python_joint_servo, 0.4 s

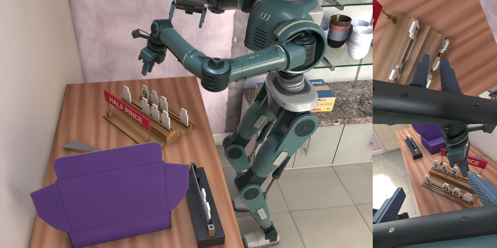R joints 40 61 -17 134 -78 60 -19, 377 -118 327, 32 85 -43, 95 -29 14, 110. L joints 85 19 -80 87 -105 78 26, 545 -5 185, 29 -25 -92, -66 -75 0, 20. Torso joints 430. Base. Camera 578 1291 925, -11 -78 -61, -99 14 0
right.servo_j([0.696, 1.060, -0.296, 2.341, -1.361, 1.050, -0.326])
right.gripper.move(0.110)
left.servo_j([1.489, 0.338, -1.391, 1.517, -1.831, 1.359, 0.446])
left.gripper.move(0.020)
torso.move(0.430)
base.move(0.000, 0.000, 0.000)

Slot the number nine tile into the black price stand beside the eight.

left.servo_j([1.366, 0.218, -1.437, 1.344, -1.872, 1.166, 0.181])
